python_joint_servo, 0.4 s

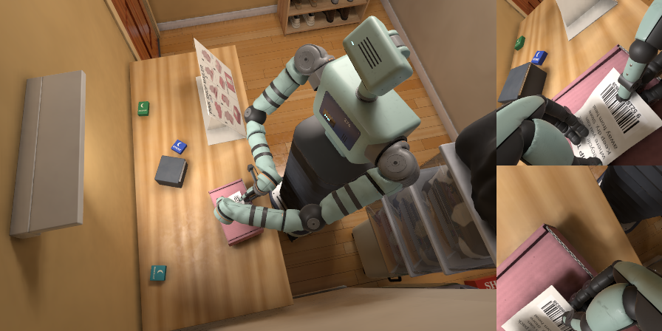R joints 47 12 -60 93 61 -117 -62, 458 -1 114, 88 -10 -47, -46 5 -88, 0, tips 14 33 104, 18 42 105, 4 42 105. L joints 62 11 -47 49 93 -86 -23, 533 6 105, -2 24 -97, -10 97 24, 26, tips 13 -20 104, 18 -59 105, 3 -59 105. Torso joints 389. Base. Camera 575 314 1300, -17 -34 -93, -87 49 -2
right.servo_j([0.822, 0.213, -1.050, 1.620, 1.061, -2.046, -1.086])
right.gripper.move(0.000)
right.move_thumb(0.014, 0.033, 0.104)
right.move_index(0.018, 0.042, 0.105)
right.move_middle(0.004, 0.042, 0.105)
left.servo_j([1.089, 0.198, -0.817, 0.850, 1.625, -1.500, -0.394])
left.gripper.move(0.026)
left.move_thumb(0.013, -0.020, 0.104)
left.move_index(0.018, -0.059, 0.105)
left.move_middle(0.003, -0.059, 0.105)
torso.move(0.389)
base.move(0.000, 0.000, 0.000)

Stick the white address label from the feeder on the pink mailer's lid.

right.servo_j([0.807, 0.211, -1.070, 1.620, 1.039, -2.031, -1.080])
right.move_thumb(0.015, 0.044, 0.100)
right.move_index(0.017, 0.036, 0.103)
right.move_middle(0.004, 0.037, 0.102)
left.servo_j([1.088, 0.199, -0.817, 0.852, 1.626, -1.502, -0.393])
left.gripper.move(0.027)
left.move_index(0.018, -0.058, 0.105)
